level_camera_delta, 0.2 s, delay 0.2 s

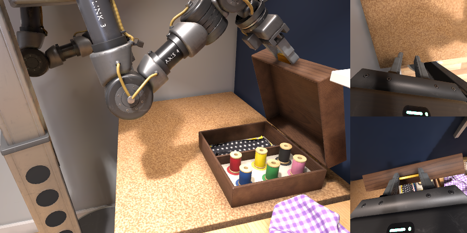R 264 134 587, 70 70 14, 19 0 -98, 50. L -198 289 960, 24 97 -3, -15 0 -99, 31. Camera 461, -3 44 90, 100 6 0

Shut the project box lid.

R456514492499500501490 L500500501500500500500
